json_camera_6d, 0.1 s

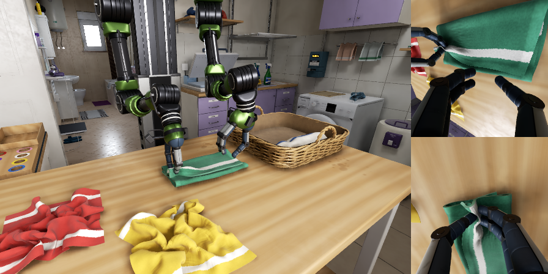R -101 100 698, -2 92 39, -43 -36 83, 0, tips 0 -13 145, 12 5 147, -12 5 147. L 72 44 709, -44 89 15, 81 33 48, 34, tips 0 37 146, 12 -15 147, -12 -14 147. Base. Camera 1263, 0 -93 -36
{"right": {"position": [-0.101, 0.100, 0.698], "rotation": [-0.900, 0.155, -0.407, -0.435, -0.356, 0.827], "gripper": 0.000, "thumb": [0.000, -0.013, 0.145], "index": [0.012, 0.005, 0.147], "middle": [-0.012, 0.005, 0.147]}, "left": {"position": [0.072, 0.044, 0.709], "rotation": [-0.378, -0.333, 0.864, 0.814, 0.325, 0.482], "gripper": 0.034, "thumb": [0.000, 0.037, 0.146], "index": [0.012, -0.015, 0.147], "middle": [-0.012, -0.014, 0.147]}, "base": [0.000, 0.000, 0.000]}

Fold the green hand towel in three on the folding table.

{"right": {"position": [-0.102, 0.100, 0.700], "rotation": [-0.900, 0.155, -0.407, -0.435, -0.356, 0.827], "gripper": 0.000, "thumb": [0.000, 0.018, 0.127], "index": [0.012, -0.018, 0.133], "middle": [-0.012, -0.021, 0.133]}, "left": {"position": [0.072, 0.044, 0.709], "rotation": [-0.378, -0.333, 0.864, 0.814, 0.326, 0.482], "gripper": 0.035, "thumb": [0.000, 0.037, 0.145], "index": [0.012, -0.015, 0.147], "middle": [-0.012, -0.015, 0.147]}, "base": [0.000, 0.000, 0.000]}
